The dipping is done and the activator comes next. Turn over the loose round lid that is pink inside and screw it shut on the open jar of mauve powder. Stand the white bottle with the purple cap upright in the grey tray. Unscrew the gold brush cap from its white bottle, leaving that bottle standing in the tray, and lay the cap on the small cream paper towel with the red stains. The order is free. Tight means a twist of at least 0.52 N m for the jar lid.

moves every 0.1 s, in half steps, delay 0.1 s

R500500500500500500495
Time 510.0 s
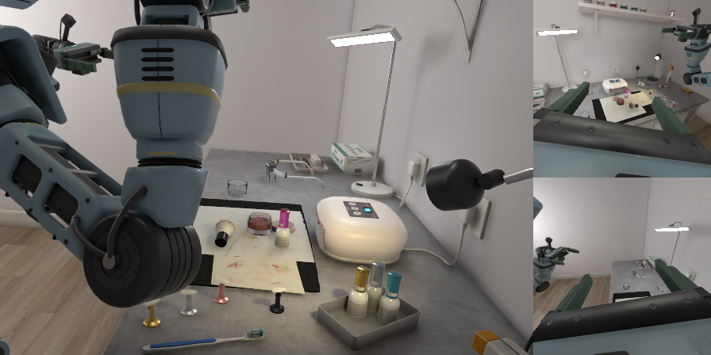C517 R475487432504508600598480497110e470556353 L405517524592507462461520410110e313579544

R512516497493500506500
R533540491482502516492
R552564485471504524500
R564580482461508530493
R569588480459510531500
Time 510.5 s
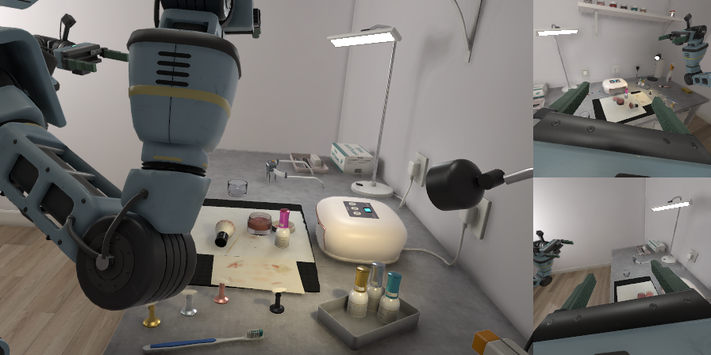C517 R483497430504524597600494497091e469557351 L405517524592507462461520410110e313579544

R569588480459512531492
R570588478459514531500
R569588475458518529493
R569588475457520526500
R567586475457522526492
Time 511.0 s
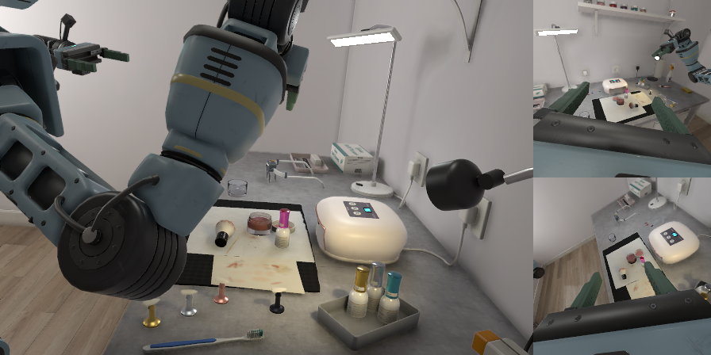C517 R502521423503560580596519481075e468550345 L405517524592507462461520410110e313579544

R568586473458524524500
R570586474458524522492
R568584473458526518500
R569584471457528515493
R568582468457528515500
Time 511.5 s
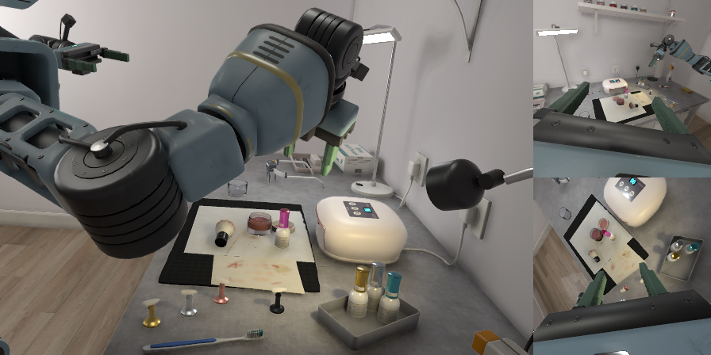C517 R523547415502589546581525447052e469528342 L405517524592507462461520410110e313579544

R569580466458530513492
R569580466458532509500e523378573
R569580466459532507496e531402603
R562568472463528504500e533440609
R550554479471524501500e531480592
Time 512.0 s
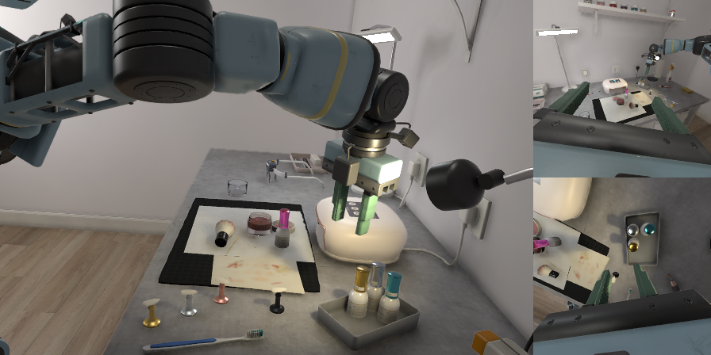C517 R540566407500599511562509422040e474501357 L405517524592507462461520410110e313579544

R532534489482516500500e519500558
R513514495492506498500
hold
hold
hold
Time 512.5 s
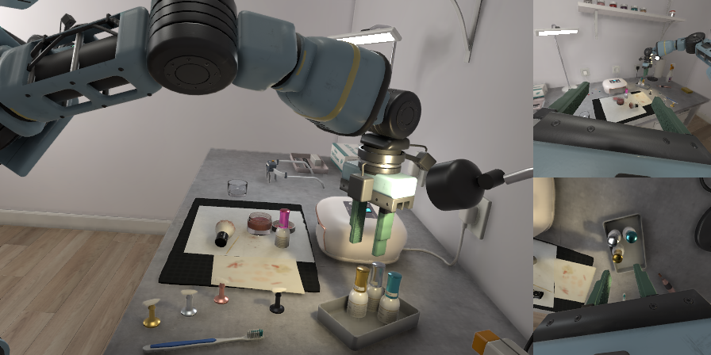C517 R546572406500600500554500416040e479499371 L405517524592507462461520410110e313579544

R502504501500500500497
R503520508
R505538513
R503550512
R502552510500500500497
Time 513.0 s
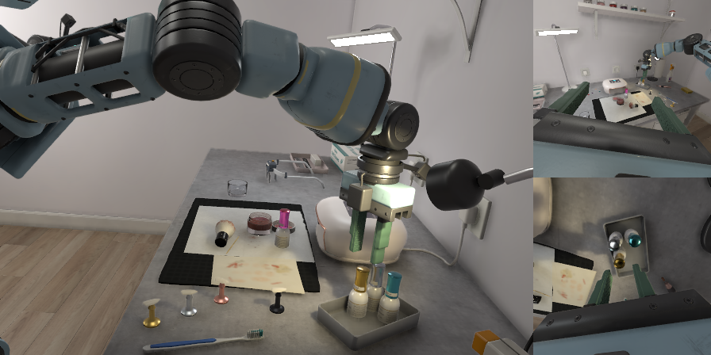C517 R546578408500600500554500416037e480501373 L405517524592507462461520410110e313579544

R502546505
R500538500
R500522500
R500506500
hold
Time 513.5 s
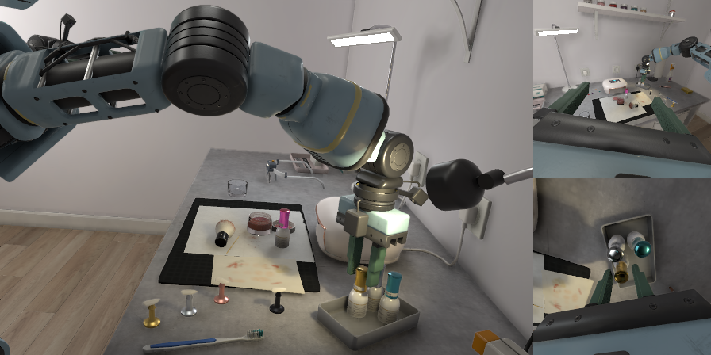C517 R547588409500600499554500416034e482505376 L405517524592507462461520410110e313579544

hold
R500500500500500500466
hold
hold
hold
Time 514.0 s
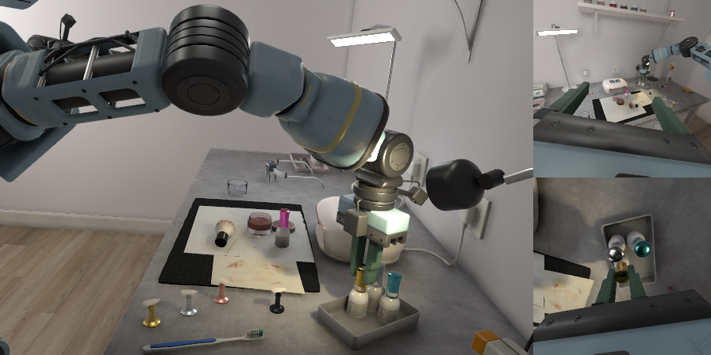C517 R547588409500600500554500416021e482505375 L405517524592507462461520410110e313579544

hold
hold
R500478500 L520514485498502499496
R500454500500502500500 L541530469496504500491
R502434501500516500500 L558540457495506502500
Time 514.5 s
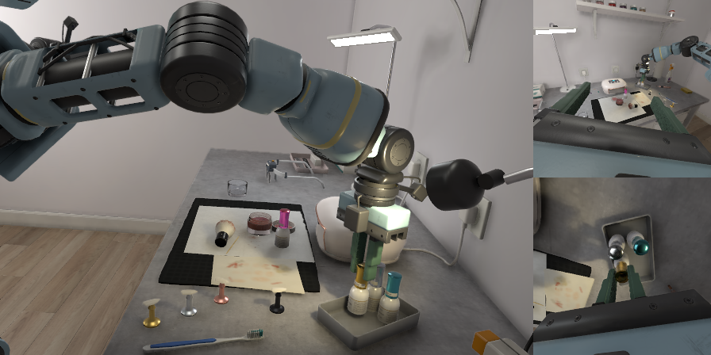C517 R547584409500600500554500416020e482504375 L408519522592507461460519410101e315580543

R500422500500532500500 L565546451495508502495
R499416502500544500500 L569550449496508500500
R495418506500556500500 L571550448494508499495
R480428519500566500500 L571550448493508501500
R462444533500570500500 L571550449495506502494
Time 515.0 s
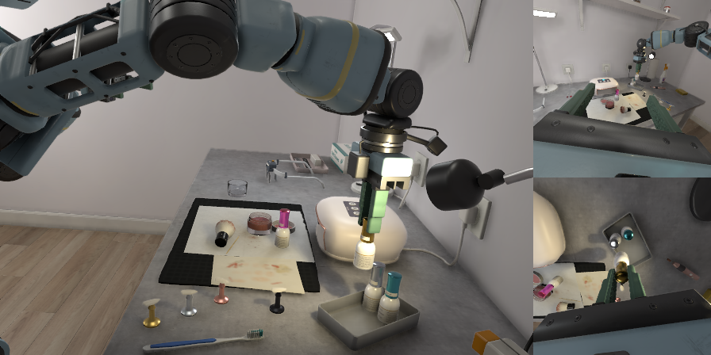C517 R545563410500600500517500402020e478495374 L427532507588505454453514413091e326588534

R448464544500566500500e478456500 L568550450495506502500
R440484551500562500500e480460506 L569550449495508502495
R436496556500558500500e479460512 L571550449493508501500
R435498558500556500500 L571550449493506501495
R436500556500556500500e482468518 L571550449495506502500
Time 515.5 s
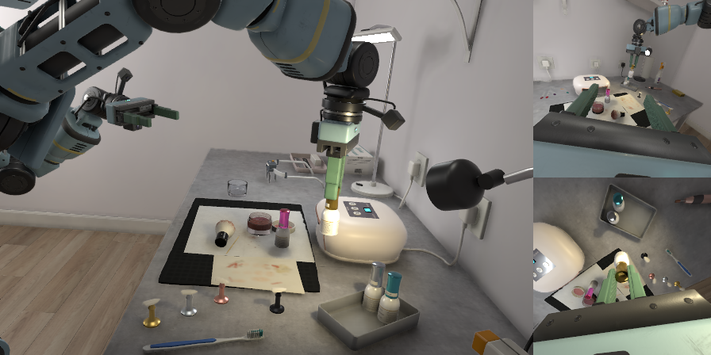C517 R528557424500600500454500411020e471480377 L448547490584504446446508416075e340593520

R437498554500556500500e491484505 L571550449495506502494
R436500556502556501500e497496496 L571550449495506502500
R436500556502556501500e501502498 L571550449495508502495
R437498554500554500500e502502505 L570550451494508499500
R438498555500552500500e501500512 L571548449494506499497
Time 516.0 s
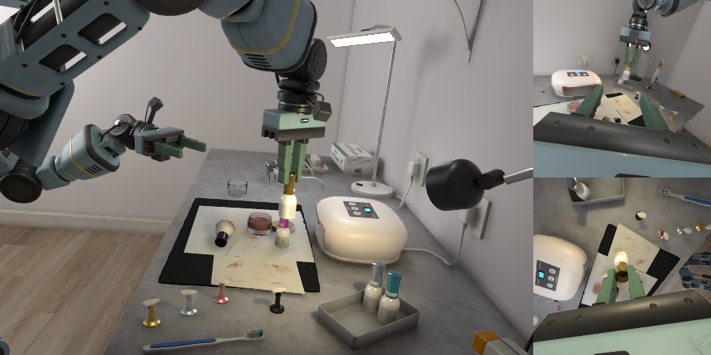C517 R512557438500600500418500442020e470478378 L465560476580502440440503420064e349593512

R439498553502544501500e502500514 L571542449495504502500
R441498549502534501500e499494520 L571534449496504503500
R443498546500522500500e498490523 L571522449e556464476
R446500543500512500500e503500521 L565510451e553454496
R456500537e502500519 L556504460500500500500e547456498
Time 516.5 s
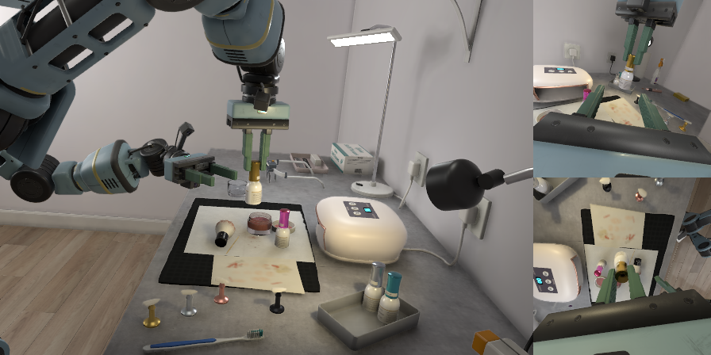C517 R496557452501600500404500471020e470476383 L484568461578500437437500422061e364588501

R467500527 L546500469e540462495
R482500514 L526498483e522476500
R493498506 L509498495e508488506
hold
hold
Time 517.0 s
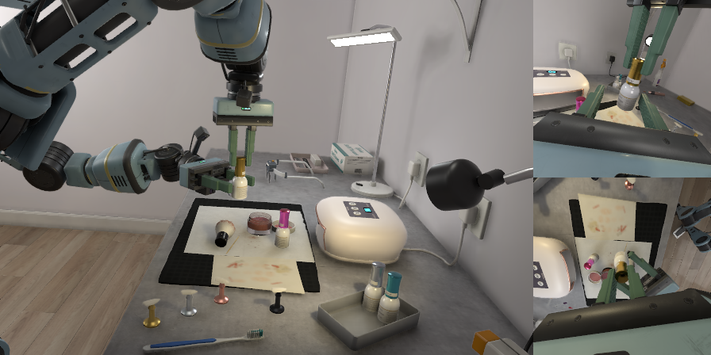C517 R490557457500600500404500472020e469476387 L492569455577500437437500423061e373579500

hold
L502506486500500500491e503498499
L505512471497500501460e504496495
L504510478497500501460e504496497
L502504492500500500460e500498500
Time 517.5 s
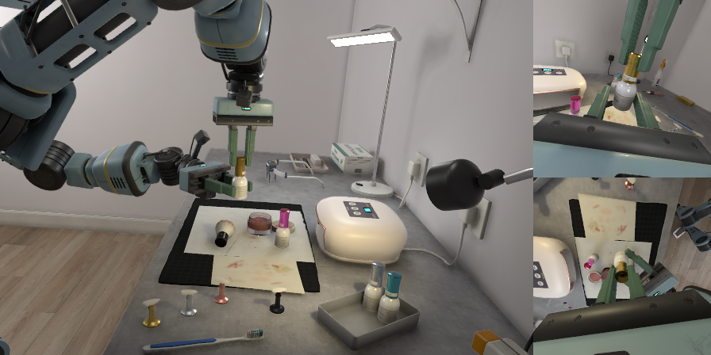C517 R490557457500600500404500472020e469476387 L492570451578500437437499422035e373579500

L500500500502500501468
hold
L500500500
hold
hold
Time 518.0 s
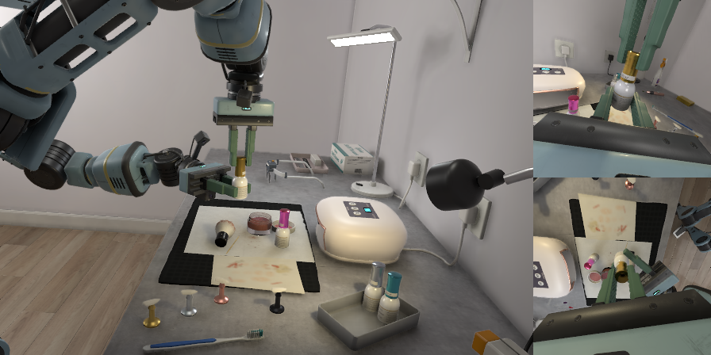C517 R490557457500600500404500472020e470476387 L492570451577500437437499423031e373579500

R499500502500454500500
R498500499500410500500
R498500499499394502500 L501500498500500500500
R500498500499392502500e520530485
R499498502500392500500
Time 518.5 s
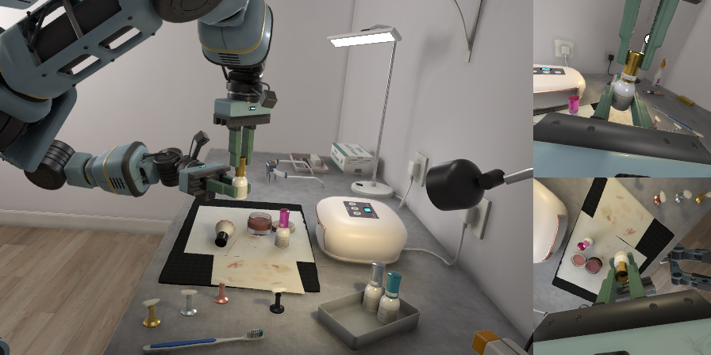C517 R490557457500600499440499420020e472479385 L492571451578500437437500422031e373579500

R498500499502394501500
R498500499501394503500
R500498500501394503500e513528486
R500498500501394503500
R500498500501392503500
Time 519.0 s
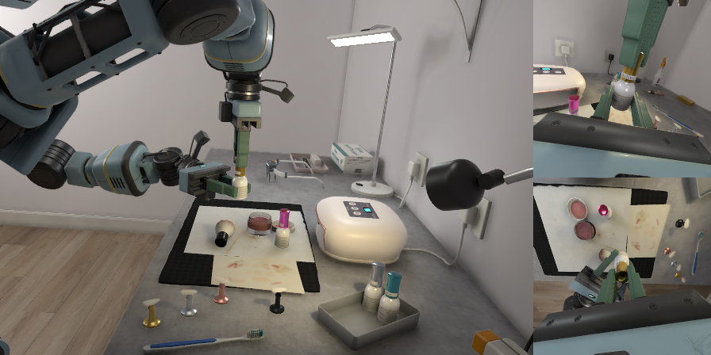C517 R490557456501600499537498407020e476486382 L492571451578501437437500422031e373578500

R497498501503392504500
R498498499503392504500e510524487
R500498500501392503500
R500500500500392504500
R499498502500392504500e509520495
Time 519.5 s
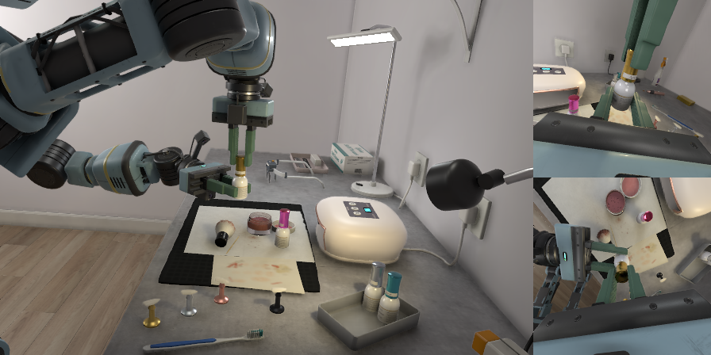C517 R490556456501600499599499484020e478491380 L492571451578501437437499422031e373578501

R500498500500394504500
R500498500498392504500
R500498500499392502500
R497498501499392502500e506518496
R500498500498392504500
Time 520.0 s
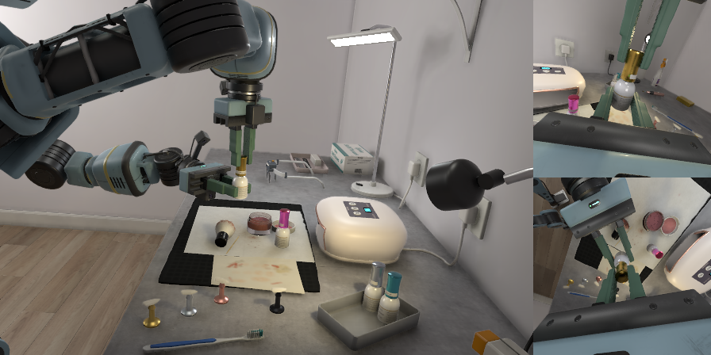C517 R490556457501600500565499576020e480495379 L493570451578501437437499422031e373578500

R500498500496394503500
R500498500497394501500
R497498501497392501500e505514503
R500498500497392501500
R500500500497392501500
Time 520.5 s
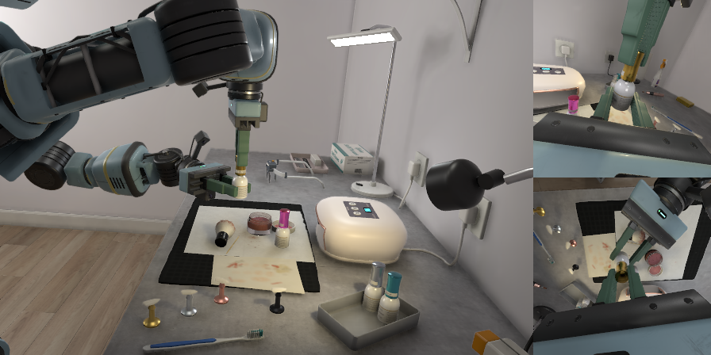C517 R490556457500600501460499592020e481500379 L492570451578500437437498422031e373579500

R500498500497400501500
R500498500497438501500
L500500500503500499500
R500500500498496499500
hold
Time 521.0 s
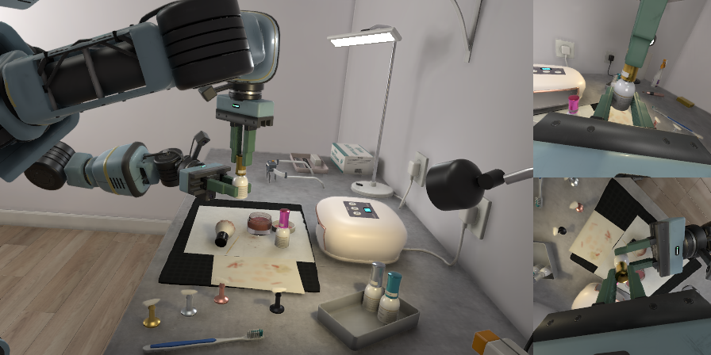C517 R490556457500600501422499563020e482500379 L493570451578500437437499422031e373579500

hold
L499500497503500499517
hold
hold
hold
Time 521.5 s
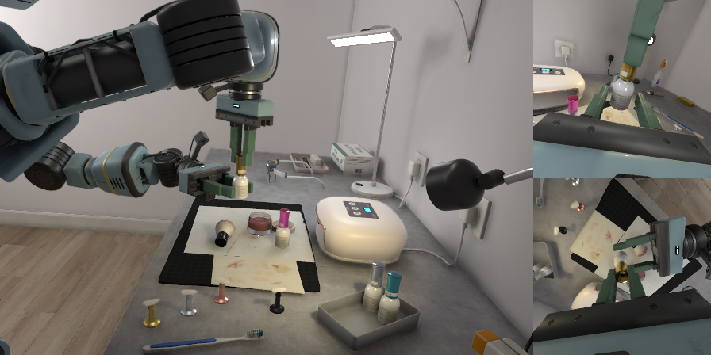C517 R490556457500600500422500562020e482500379 L492570451578500437437500422048e373579500

R503500499500506500500 L497500505
R515500487500530500500e501508489 L481500517
R529500476500560500500e500508482 L459498529500500500510
R540500466500584500500e498510472 L444486542
R548500461501596498500 L436470547500502500525
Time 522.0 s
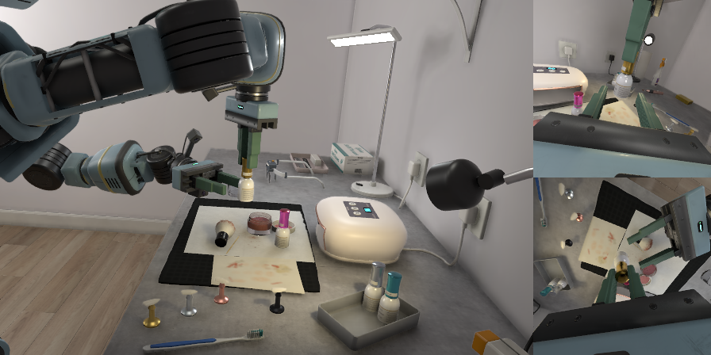C517 R495556453500600500446500584020e482501377 L487570456578500437437500422057e369581505

R551504458501602498500 L438454546
R551504458500604500500 L444446540498502499513
R547508456500604500500 L456450532
R548510454500604500500e497514474 L469462523
R548510454500604500500e498516477 L483478512
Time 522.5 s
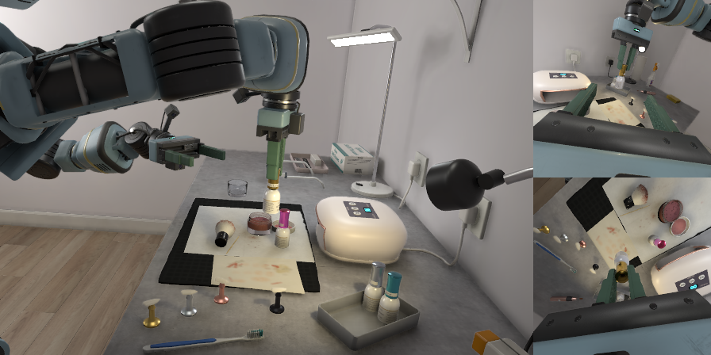C517 R508557441500600500539500592020e480503369 L472559468578500437437499422085e358580523

R548510454500604500500e497514479
R546510455499602497500e496512480
R546508455499602497500
R547508456501604498500
R547510456500604500500
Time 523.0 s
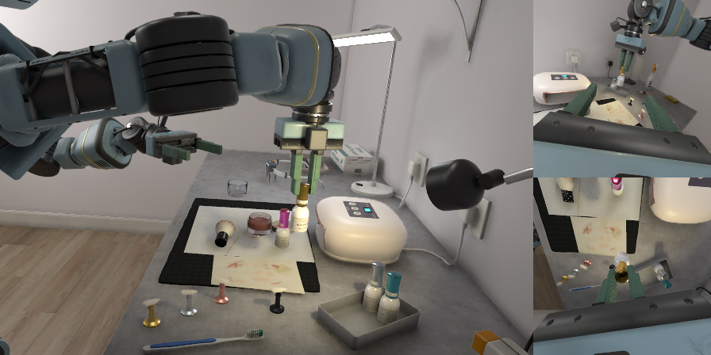C517 R521560429500600500598500518020e479507364 L471557468578500437437499422085e356580525

R548510454500604500500
R547510456501604498500e501510494
R546510455499604497500e502510496
R547510453498604499500e502506501
R548510454500604500500
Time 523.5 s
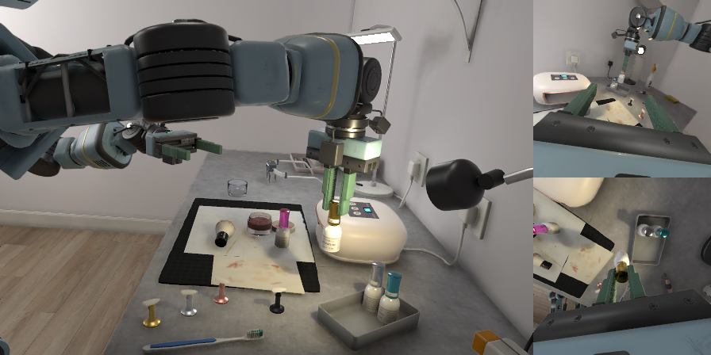C517 R534563416500600500568500427020e479508362 L471557468578500437437499422085e356580525

R546510455499598497500
R538508463499584497500
R529506472500566500500
R517502484500538500500
hold
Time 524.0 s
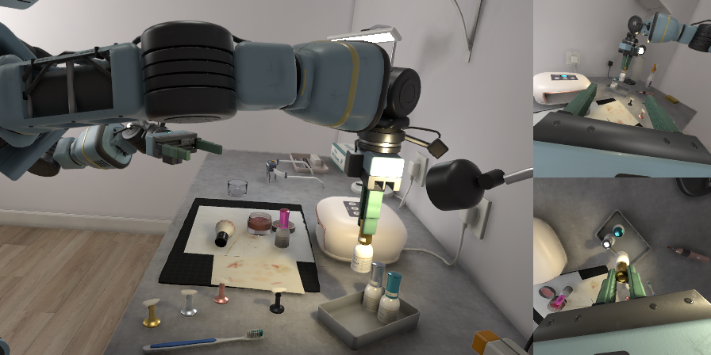C517 R545565406500600500496500400020e480508364 L471557468578500437437499422085e356580525

hold
hold
R500524500
R498550499
R498572499
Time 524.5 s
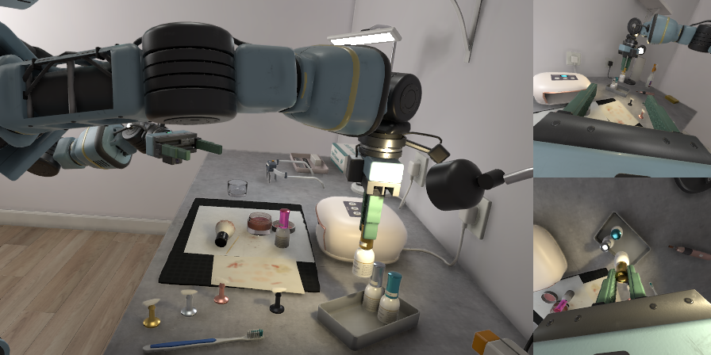C517 R545570406500600500495500400020e480510363 L471557468578500437437499422085e356580525

R498578499
R496564498e504524497
R498546499
R498534499
R500526500 L500500500
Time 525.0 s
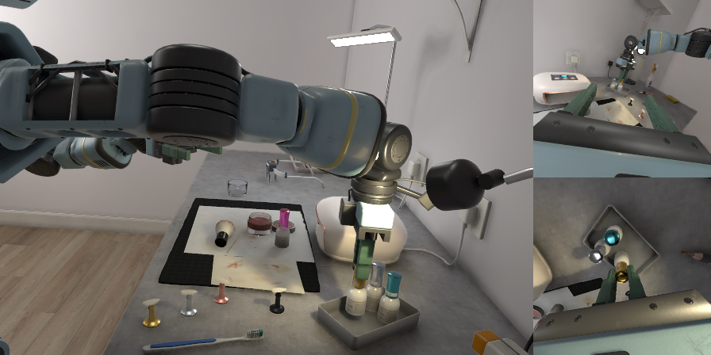C517 R544586406500600500495500400020e481515364 L471557468578500437437499422085e356579525

R500512500
hold
hold
R501508498500454500500
R501510498500410500500
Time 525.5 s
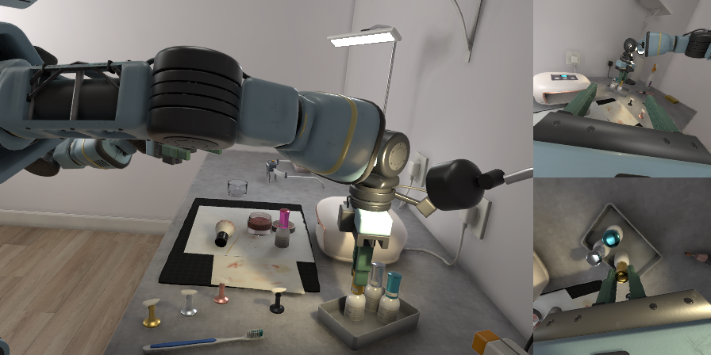C517 R544587406500600500509500400020e481515364 L471557468578500437437499422085e356579525

R502510496499394502500
R502510496499390502500e500512496
R502510496499390502500
R500510496499390502500
R500510496499390502500
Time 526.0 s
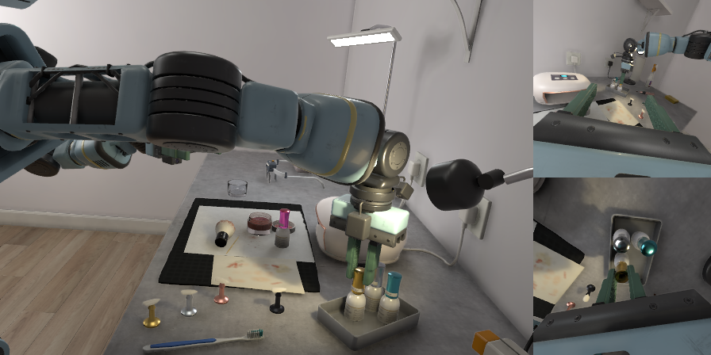C517 R545587406500600500584500446020e481516364 L471557468578500437437499422085e356580525

R502510496499392502500
R502510496499392502500
R502510496499390502500e501510498
R502510496499392502500e501510498
R502510496497390501500e502506501
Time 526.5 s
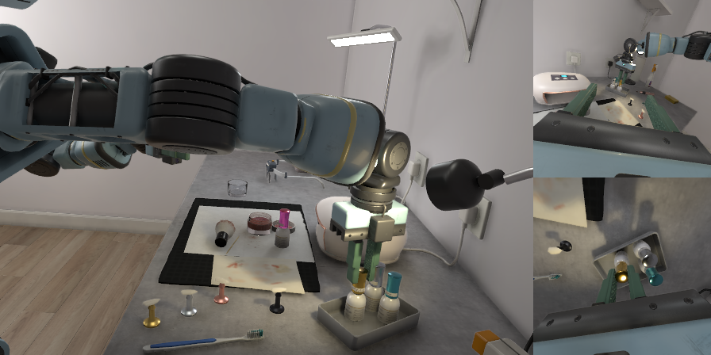C517 R545587406501600501590499544020e481517364 L471557468578500437437499422085e356580525

R502510496497392501500e502506501
R499510497496392503500e500508500
R499510497496390503500
R499510497499398502500
R499510497499436502500
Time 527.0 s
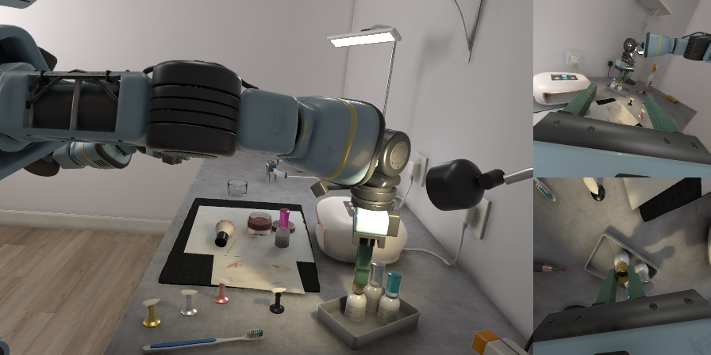C517 R545587406501600500510500600020e481518363 L471557468578500437437499422085e356579525

hold
hold
hold
hold
R499504497
